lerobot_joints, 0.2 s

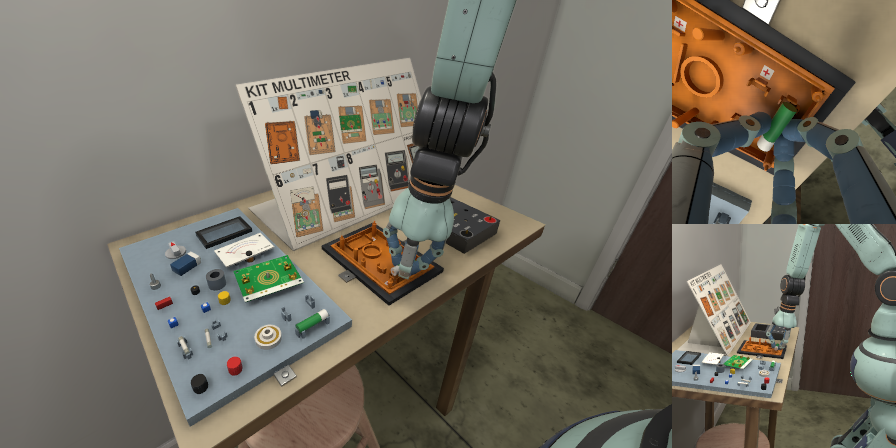R joints 11 32 130 40 7 122, 372 -65 12, 12 4 -99, -98 -12 -12, 7, tips 0 -21 146, 6 4 146, -6 4 146. Torso joints 290. Camera 33 255 399, 73 -40 -55, -49 -87 -1
{"j1.pos": 11.5, "j2.pos": 31.6, "j3.pos": 129.7, "j4.pos": 40.2, "j5.pos": 7.4, "j6.pos": 121.7, "grip.pos": 5, "thumb_x.pos": 0.0, "thumb_y.pos": -20.8, "thumb_z.pos": 146.4, "index_x.pos": 5.8, "index_y.pos": 3.6, "index_z.pos": 145.6, "middle_x.pos": -6.1, "middle_y.pos": 3.6, "middle_z.pos": 146.0, "t1.pos": 290.0}

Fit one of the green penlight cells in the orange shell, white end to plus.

{"j1.pos": 11.1, "j2.pos": 31.6, "j3.pos": 129.6, "j4.pos": 35.8, "j5.pos": 7.2, "j6.pos": 125.9, "grip.pos": 0, "thumb_x.pos": 0.0, "thumb_y.pos": -9.5, "thumb_z.pos": 141.4, "index_x.pos": -6.3, "index_y.pos": -4.3, "index_z.pos": 137.6, "middle_x.pos": 6.8, "middle_y.pos": -4.2, "middle_z.pos": 137.2, "t1.pos": 290.0}
